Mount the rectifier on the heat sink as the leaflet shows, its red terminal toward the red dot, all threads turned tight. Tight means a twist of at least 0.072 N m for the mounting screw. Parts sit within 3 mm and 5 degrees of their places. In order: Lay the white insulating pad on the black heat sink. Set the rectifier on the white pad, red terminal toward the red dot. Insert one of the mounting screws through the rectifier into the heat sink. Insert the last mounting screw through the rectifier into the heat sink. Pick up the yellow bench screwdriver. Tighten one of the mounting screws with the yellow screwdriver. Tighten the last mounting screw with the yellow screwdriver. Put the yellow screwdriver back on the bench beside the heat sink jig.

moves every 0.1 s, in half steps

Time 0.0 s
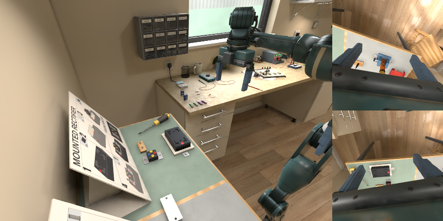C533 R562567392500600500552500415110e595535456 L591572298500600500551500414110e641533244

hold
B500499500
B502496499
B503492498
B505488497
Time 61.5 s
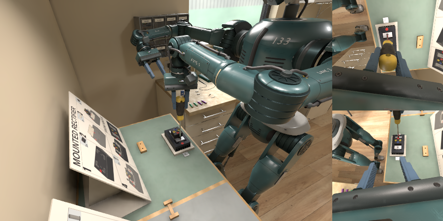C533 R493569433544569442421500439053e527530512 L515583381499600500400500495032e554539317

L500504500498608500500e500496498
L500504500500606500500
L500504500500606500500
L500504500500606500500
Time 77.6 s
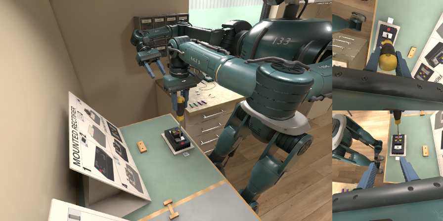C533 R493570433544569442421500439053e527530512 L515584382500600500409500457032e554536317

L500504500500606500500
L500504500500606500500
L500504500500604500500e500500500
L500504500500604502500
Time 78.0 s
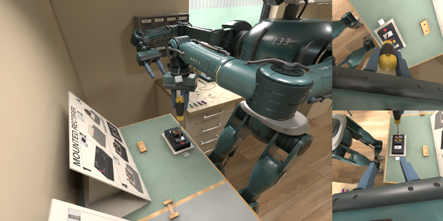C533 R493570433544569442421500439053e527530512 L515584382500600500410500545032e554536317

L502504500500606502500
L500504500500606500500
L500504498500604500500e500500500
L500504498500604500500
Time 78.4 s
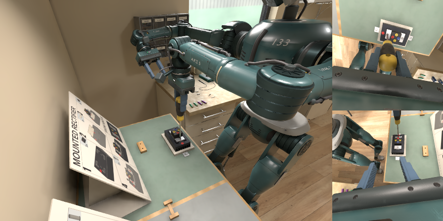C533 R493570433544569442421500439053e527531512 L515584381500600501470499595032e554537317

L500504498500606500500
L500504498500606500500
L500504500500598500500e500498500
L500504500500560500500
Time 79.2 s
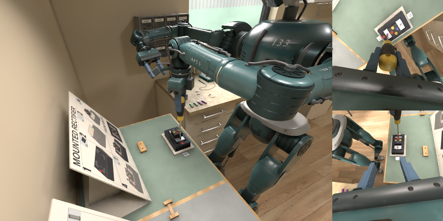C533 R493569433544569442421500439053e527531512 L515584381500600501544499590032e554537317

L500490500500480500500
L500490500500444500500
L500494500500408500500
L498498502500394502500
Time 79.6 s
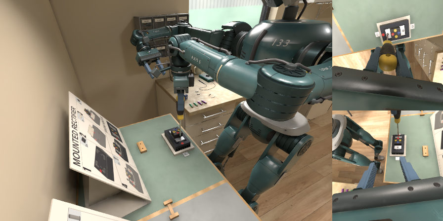C533 R493569433544569442421500439053e527531512 L515582381500600500494500600032e554536317

L498500502500392502500e500494500
L500500502500392500500
L500500500500392500500
L500500500500392500500e502496498
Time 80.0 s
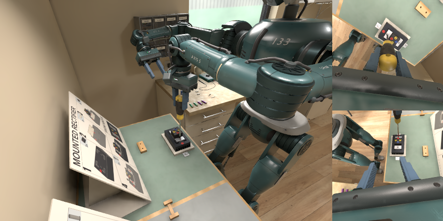C533 R493570433544569442421500439053e527530512 L515582381499600500422499563032e554536317

L498498500502392500500
L498500500500392500500
L500500500500390500500e500492502
L500500500500390500500
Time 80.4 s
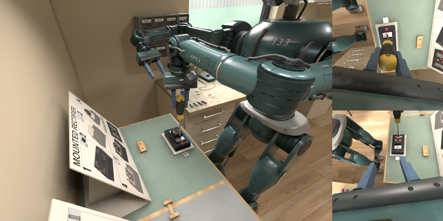C533 R493570433544569443421500439053e527531512 L515582382500600500400500495032e554535317

L500498498500392500500
L500498500500392500500
L500500500500392500500
L500500500500392500500e500496500
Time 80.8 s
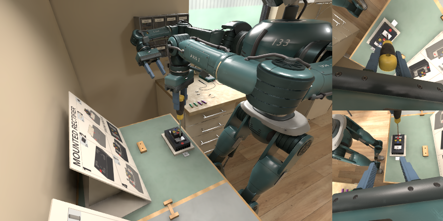C533 R493569433544569442421500439053e527531512 L514582381500600499444500417032e554534318

L500500498500390502500
L500500498500392502500e502492498
L500500500500392500500
L500498500500392500500
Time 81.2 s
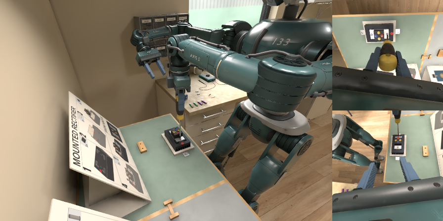C533 R493570433544569443421500439053e527530512 L514582381501600499514499401032e554533318

L500500500500392500500e502496498
L500500498502392500500
L500500498500396502500
L502506500500420502500e502494498
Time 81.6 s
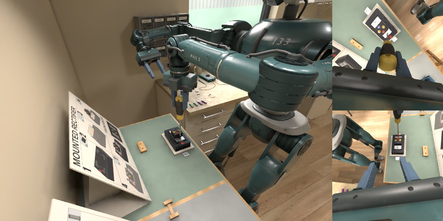C533 R493570433544569442421500439053e527530512 L514582381501600500586499449032e554533317

L500512500500458500500
L500510500500520500500
L500504500500574500500
L500504500500598500500
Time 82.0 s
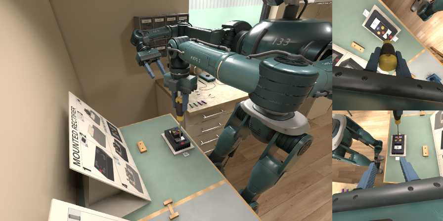C533 R493569433544569442421500439053e527530512 L515584381501600500571500429032e554533317

L498504500500602500500
L498504500498604500500e500500500
L498504500498604500500
L500504500498604500500
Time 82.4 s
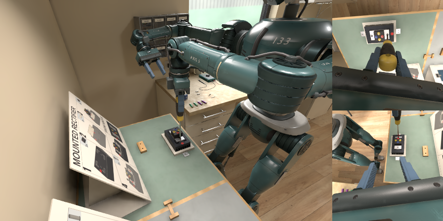C533 R493569433544569442421500439053e527530512 L514584381500600500500500400032e554534317

L500504500498600500500
L500504500500584500500
L498504500500568500500
L500504500498562500500e500500500
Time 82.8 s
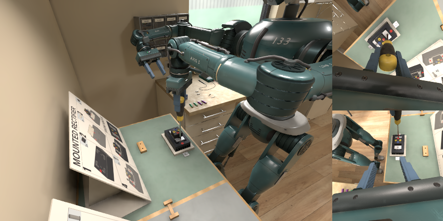C533 R493570433544569442421500439053e527530512 L514584381500600500448500414032e554535317

L500504500498560500500
L500504500500560500500
L500504500500556500500
L500504500498536500500
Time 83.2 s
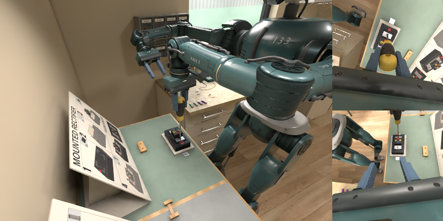C533 R493570433544569442421500439053e527530512 L515584381500600500417500444032e554535317

L500504500498514500500
hold
hold
L500504498500496502500
L500502498500492502500
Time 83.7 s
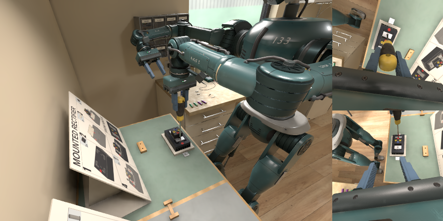C533 R493569433544569442421500439053e527530512 L515584381500600500415500448032e554535317

L498498500498494500500
L498494500
L500486500
L500480500500498502500
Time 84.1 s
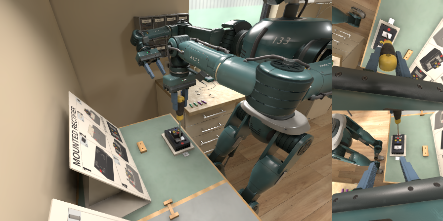C533 R493570433544569442421500439053e527530512 L514583381500600499416499446032e554535318

L500472502500490500500e501480504
L499464504500478500500e501472506
L495466509500454500500
L494472513502432500500
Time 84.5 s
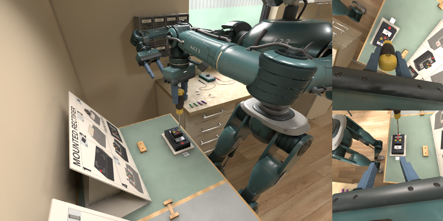C533 R493570433544569442421500439053e527531512 L514576382500600499424499435032e554530319

L493482518502418500500
L489490520500412500500
L488498522500410500500e492490524
L488500524500410502500e494486523
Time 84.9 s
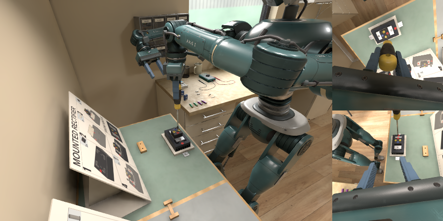C533 R493569433544569442421500439053e527530512 L512573387501600499486500401032e552528324

L488500524500410502500e494490523
L488500524500410500500e493492528
L488502524502408500500
L490504524502408500500
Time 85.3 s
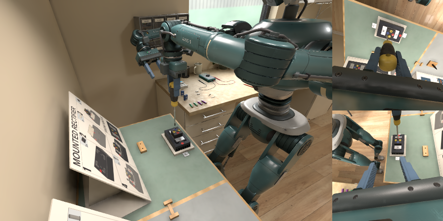C533 R493570433544569443421500439053e527530512 L509573392501600500553499415032e550526330

L491510518500420500500
L494516513500436500500
L497516509500462500500
L498512502500482500500
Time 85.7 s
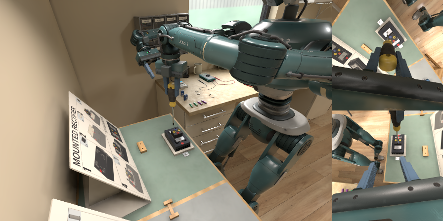C533 R493570433544569442421500439053e527530512 L508576396501600500586499449032e549527333

L498506500500492500500
hold
hold
L502502500
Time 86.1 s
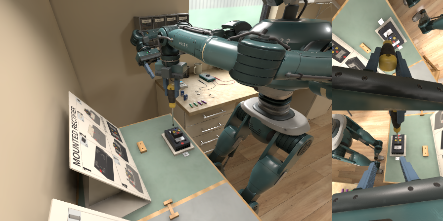C533 R493569433544569442421500439053e527530512 L508577396501600500588499453032e549527333

L502508500
L500514502
L501518504e500502500
L501518504500500502500
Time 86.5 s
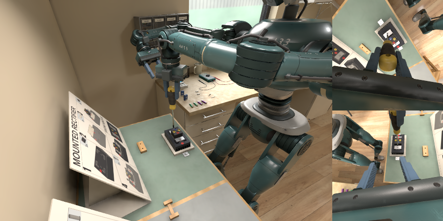C533 R493569433544569442421500439053e527530512 L508580396501600500588499453032e549528333

L500514502
L500512500
L500510500
L500506500
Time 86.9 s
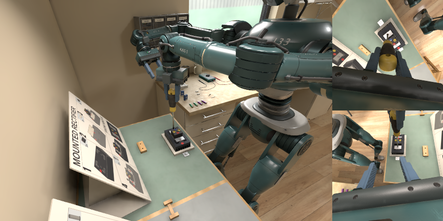C533 R493569433544569442421500439053e527530512 L508583396501600500588499453032e549529333

L500506500
hold
L498504500
hold
hold
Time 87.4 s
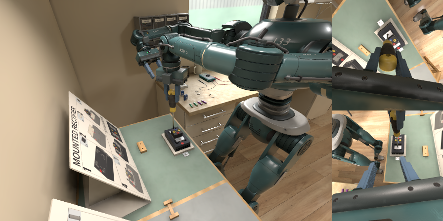C533 R493569433544569442421500439053e527530512 L508583396501600500588499453032e549530333

L500504500500544500500
L500504500500588500500
L498504500500604500500e500504500
L498504500500606500500
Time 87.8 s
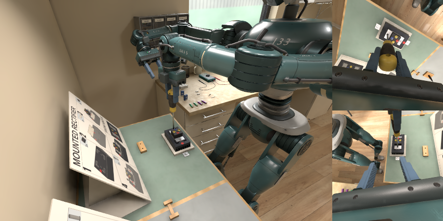C533 R493570433544569442421500439053e527530512 L508583396501600500552500415032e549531333

L500504500500604500500
L500504502500606500500
L500504500500606500500e498504502
L500504500500606500500
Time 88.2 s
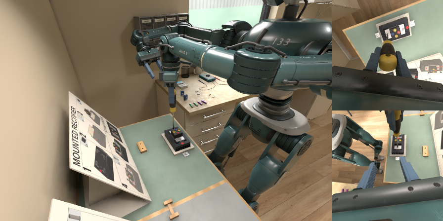C533 R493569433544569442421500439053e527531512 L508583396501600500486500401032e549532333

L500504500500606500500
L500504502500604500500e500502500
L500504502500604500500
L500504500500606500500
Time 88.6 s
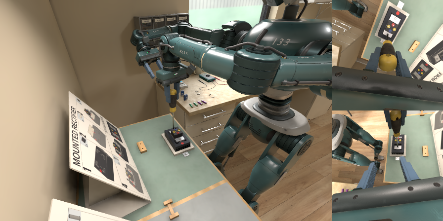C533 R493569433544569442421500439053e527531512 L508583397500600500414500449032e549533333

L500504500500606500500
L500504500500606500500e501502496
L500504500500606502500
L500504500500604502500
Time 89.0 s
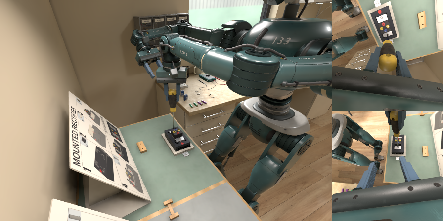C533 R493569433544569442421500439053e527530512 L508583397500600500404500527032e549533333

L500504500500604500500
L500504500500606500500e500502500
L500504498500606500500
L500504498500604500500
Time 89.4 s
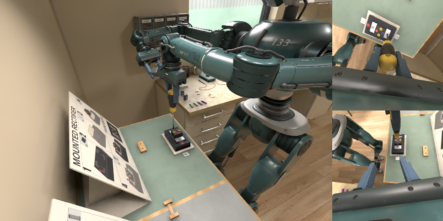C533 R493570433544569442421500439053e527531512 L508583397500600500452500588032e549534333

L500504498500604500500e500502498
L500504498500604500500
L500504498500604500500
L498504498500596500500
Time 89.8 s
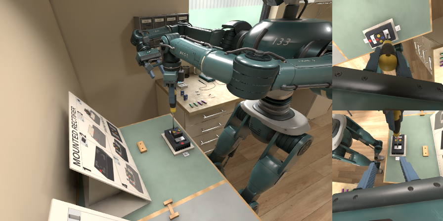C533 R493569433544569442421500439053e527530512 L508583396500600500529500596032e549535333

L498504498500560500500e500496500
L500504500500522502500
hold
hold
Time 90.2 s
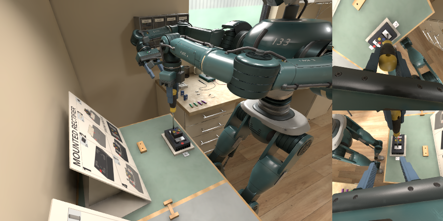C533 R493569433544569442421500439053e527531512 L509583396500600500554500584032e549534332

L498496500500490500500
L498490500500476500500
L500490500500444500500
L500496500500410500500
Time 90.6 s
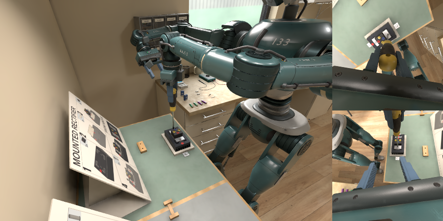C533 R493569433544569442421500439053e527531512 L508582396500600500534500594032e549534333

L500498502500394502500
L500500502500392500500e500490502
L500500500500392500500
L498498500500392500500
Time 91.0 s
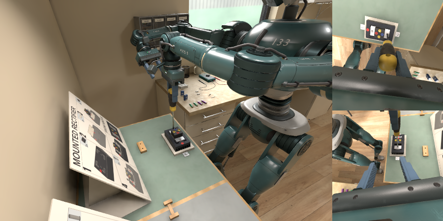C533 R493570433544569442421500439053e527531512 L508582396500600500454500589032e549533333

L500498502500392500500
L500500500500392500500
L500500500500392500500e499492504
L498500500500390500500
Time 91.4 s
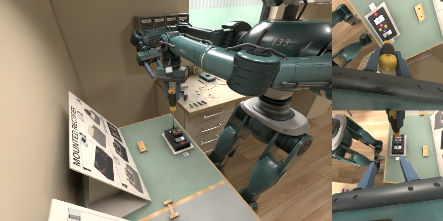C533 R493569433544569442421500439053e527531512 L508582397500600500403500526032e549532333

L498498500500390500500
L500500500500392500500
L500500500500392500500e500490502
L500500500500392500500
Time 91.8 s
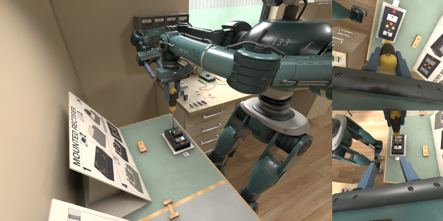C533 R493569433544569442421500439053e527531512 L508582397500600500416500446032e549531334

L500500498500392500500
L500500500500392500500
L500498500500392502500e502492498
L500498500500392502500
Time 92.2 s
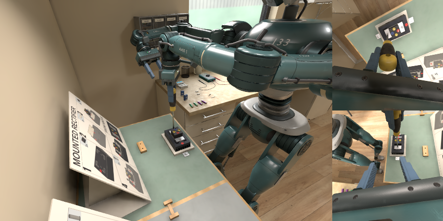C533 R493570433544569442421500439053e527531512 L508582397501600500474500404032e549530334

L500500498500392500500
L500502498500390500500e502494498
L500500498500392500500
L502500500502396500500e502490498
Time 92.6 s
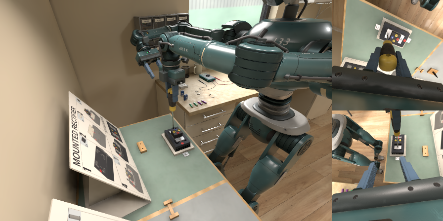C533 R493569433544569442421500439053e527530512 L508582396500600499554499416032e549529333

L502506500502420500500
L500512500500458500500
L500510500500522500500
L498504500500578500500
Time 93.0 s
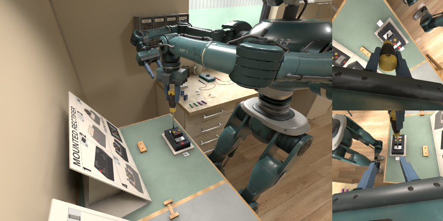C533 R493569433544569442421500439053e527531512 L508583396501600500581499441032e549529333

L498504500500600500500
L498504500500606500500e500502500
L500504502500608500500
L500504502500606500500
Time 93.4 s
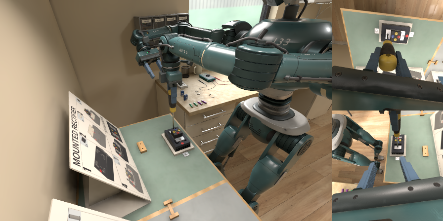C533 R493569433544569442421500439053e527530512 L508583396501600500517500401032e549530333

L500504502500606500500
L500504500500608500500e500508498
L500504500500608500500
L500504500500606500500
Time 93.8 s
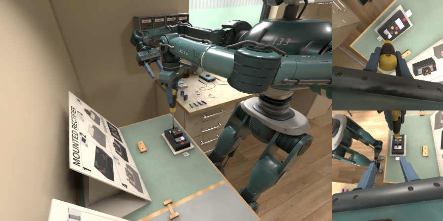C533 R493569433544569442421500439053e527530512 L508583397500600500441500419032e549532333

L500504500500606500500e498502502
L500504500500606500500
L500504500500606500500
L500504500500608500500
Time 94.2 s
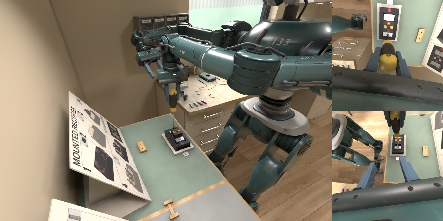C533 R493570433544569442421500439053e527531512 L508583397500600500401500485032e549533333

L500504500500608500500e498502502
L500504500500608500500
L500504500500606500500
L500504500500606500500e501502496
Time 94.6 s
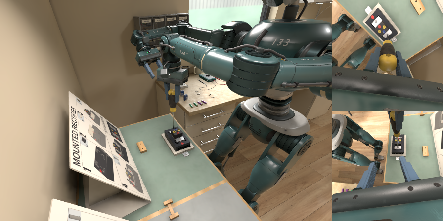C533 R493569433544569442421500439053e527531512 L508583397500600500421500561032e549534333

L500504500500606502500
L500504498500606500500
L500504498500606500500
L500504498500606500500e501502496
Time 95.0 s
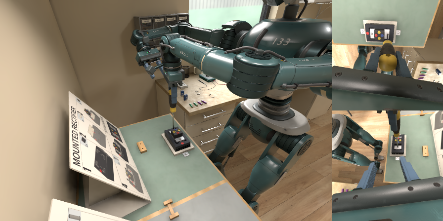C533 R493570433544569442421500439053e527530512 L508583397500600500489500599032e549534333

L500504498500606500500
L498504498500598500500
L498504500500562500500
hold
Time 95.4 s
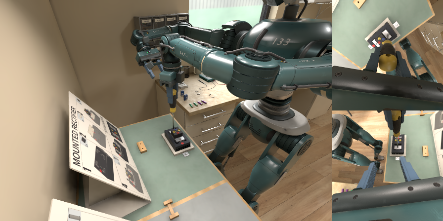C533 R493569433544569442421500439053e527530512 L508583396500600500552500585032e549535333

L500504500
hold
hold
L500496500500494500500
